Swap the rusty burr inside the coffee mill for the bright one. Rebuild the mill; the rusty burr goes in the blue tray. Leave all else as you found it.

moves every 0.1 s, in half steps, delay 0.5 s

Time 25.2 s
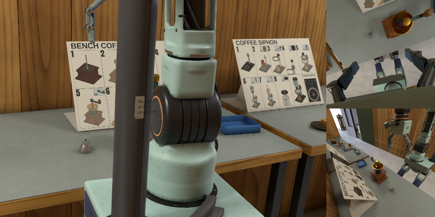C518 R476545522500600500592500538138e510472441

hold
B500498501
B499493503
B498486506
B497480509
B497475512
B496470513
B495467515
B495466515
B496466515
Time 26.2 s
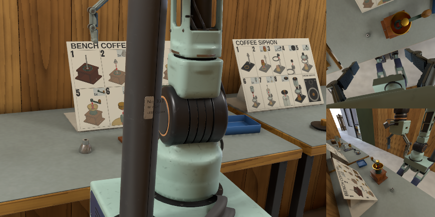C518 R479545522500600501592500539138e513472441

B496468514
B496472513
B497476511
B498482509
B499488506
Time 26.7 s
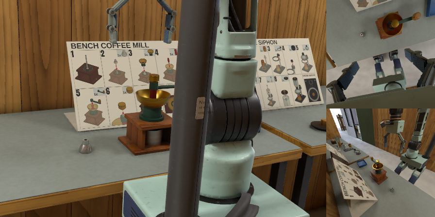C518 R490545524500600501590500544138e528472445

hold
hold
hold
hold
hold
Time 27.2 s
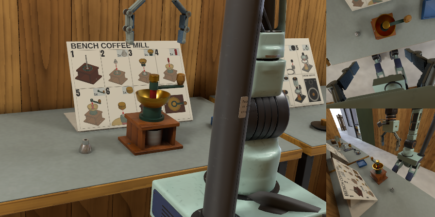C518 R499545527500600500588500548138e541472450

hold
R500502510500508500500
R502502521500516500486
R504504532500526500500
R505506541500532500463
R504510545500536500500
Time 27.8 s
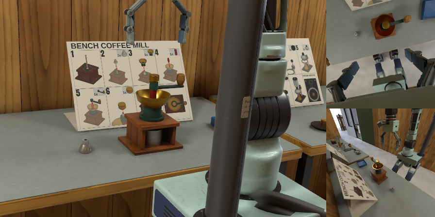C518 R499545527500600500588500548138e542472450

R503512547500536500460
R504514545500536500473
R504516545500538500472
R502520541502536501500
R504524540502536501500
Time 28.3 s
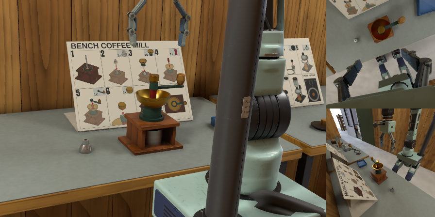C518 R500546533500600500595500531116e540472455

R503530534500536500500
R503534527500534500500
R501530516503528500500
R501520506503520500500
R499512502
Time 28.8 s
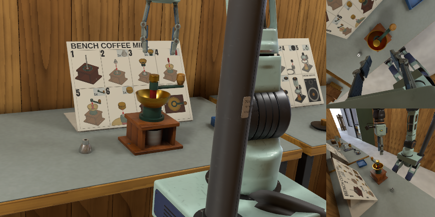C518 R501550545500600499600500497059e537475466

R500504500500502500500
hold
R500500500
R500504500500500500495
R496516502
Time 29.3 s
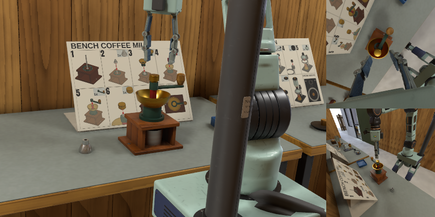C518 R501558551500600500595500469060e534477471

R492530501500500500487
R489544502
R489546502500500500496
R492536501
R493524500
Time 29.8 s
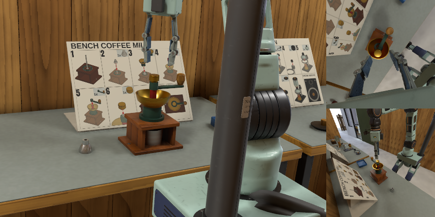C518 R501559551500600500595500468060e534477471

hold
R500502500
R500500500
R500500500500500500477
hold
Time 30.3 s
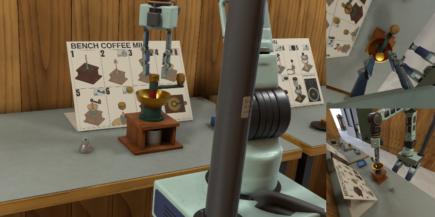C518 R499569552500600500595500468044e533478474

hold
hold
hold
hold
hold
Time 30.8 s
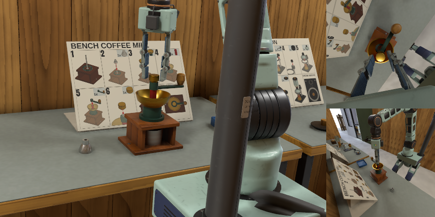C518 R498570552500600500595500468039e532478474

hold
R500500500500456500500
R500500500500410500500
R500500500500394500500
R500500500499392502500
R499500502499394502500
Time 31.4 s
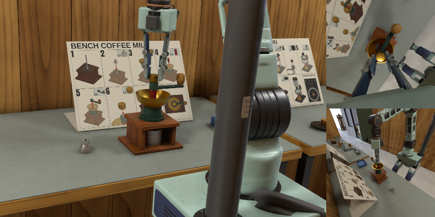C518 R498570552500600500595500468028e532478474

R499500502499390502500
R497500500500390503500
R498500499500392503500
R498500499499394502500
R498500499499392502500
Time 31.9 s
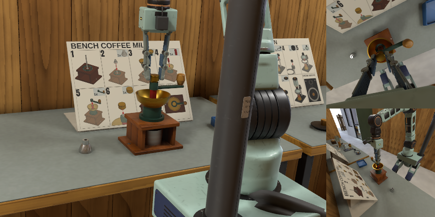C518 R499570552500600500592500539028e534478475

R498500499499390502500
R498500499499392502500
R498500499499394502500
R497500498499392502500
R497500498500392500500
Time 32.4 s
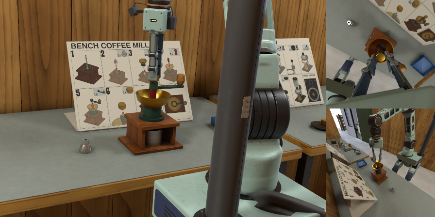C518 R499570552500600500515500599028e537478476

R497500498500392500500
R500500497497392500500
R500500497497398500510
R500500497500438500500
R500500500500478500500
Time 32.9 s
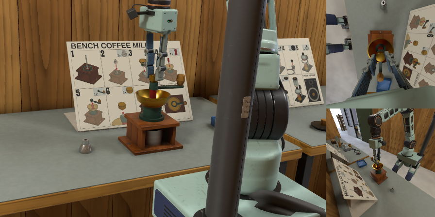C518 R499570552500600500424500564028e540479477

R500500500
R500500500500508500500
R500500500500546500500
R500500500500588500500
R500500500500608500500
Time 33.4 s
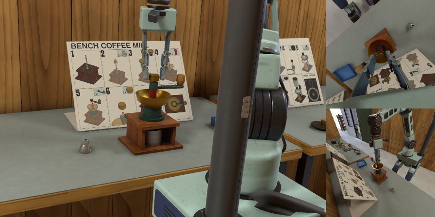C518 R498570552500600500402500482039e543479479

R500500500500610500500
R500500500500610500500
R500500500498610499500
R500500500498610499500
R500500500501610498500
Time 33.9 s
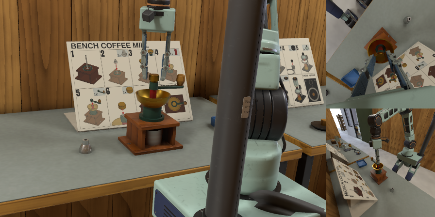C518 R498570552500600500401500515039e541479478

R500500500501612498500
R500500500500610500500
R502500501500610500500
R500500500500608500500
R500500500500608500500
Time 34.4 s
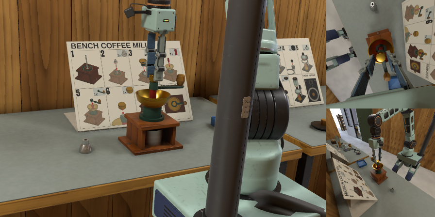C518 R498570552500600500461500592039e538479477

R500500500498608499500
R500500500500610500500
R500500500500608500500
R501500498500610500500
R500500500500610500500
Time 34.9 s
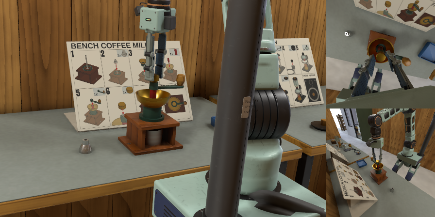C518 R498570552500600500561500579039e535478475

R500500500500610500500
R500500500500610500500
R500500500498610499500
R500500500498610499500
R500500500501610498500
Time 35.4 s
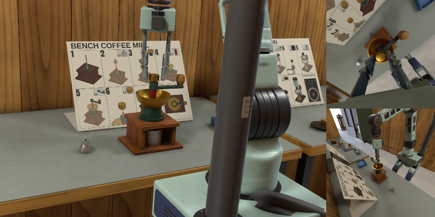C518 R498570552500600500599500489039e532478474

R500500500501610498500
R500500500500612500500
R500500500500610500500e497500498
R500500500500610500500
R502500501500602500500
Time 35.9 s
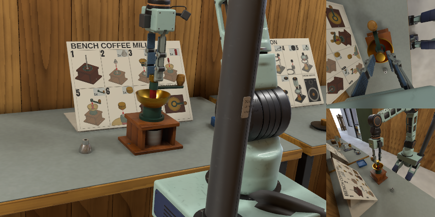C518 R498570552500600500541500409039e529479473

R500500500500566500500
hold
hold
R500500500500500500484
hold
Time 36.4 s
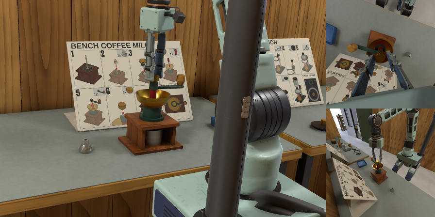C518 R498570552500600500443500418039e527479472

hold
hold
hold
hold
hold
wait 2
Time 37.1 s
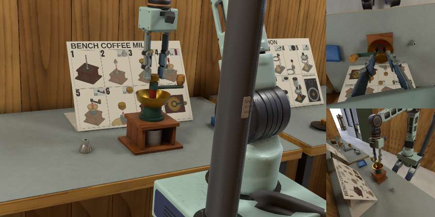C518 R498570552500600500421500438039e526479471

R498500499500498500490
hold
hold
hold
hold
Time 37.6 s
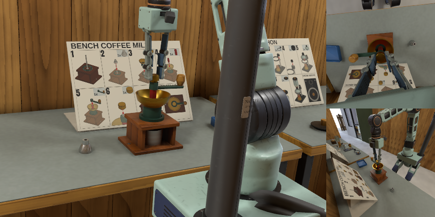C518 R499570552500600500421500438029e526479471

hold
hold
R498500499500454500500
R498500499500408500500
R498500499500390500500
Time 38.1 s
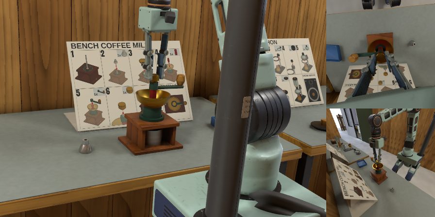C518 R499570552500600500422500437029e526479471

R498500499500392500500
R498500499500388500500
R498500499500386500500
R498500499500388500500
R498500499499388502500
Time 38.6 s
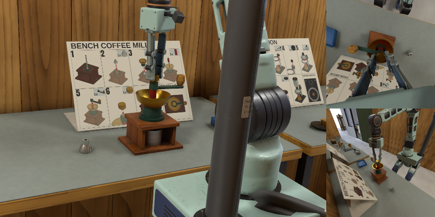C518 R499570552500600500455500410029e527479472

R498500499499388502500
R498500499499388502500
R498500499499390502500
R500500497499388502500
R500500497499390502500
